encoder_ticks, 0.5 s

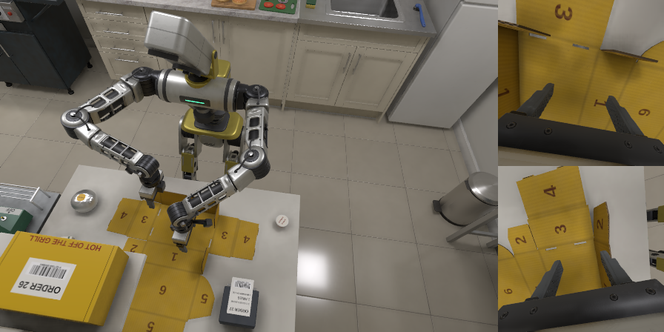R joints 94 28 -101 105 87 -85 -14, 419 -95 120, 5 -9 -99, -100 -2 -5, 65. L joints 92 14 -109 67 100 -74 -39, 531 69 79, -1 0 -100, 100 0 -1, 90. Torso joints 406. Base. Camera 864 328 1118, -55 -8 -83, -19 98 4
3114,2372,904,3244,3033,1080,1884,65,3098,2202,805,2805,3187,1204,1606,90,406,0,0,2048

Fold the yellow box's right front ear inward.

3089,2479,827,3575,2894,1075,2143,50,2981,2109,791,2601,3164,1263,1516,90,407,0,0,2048
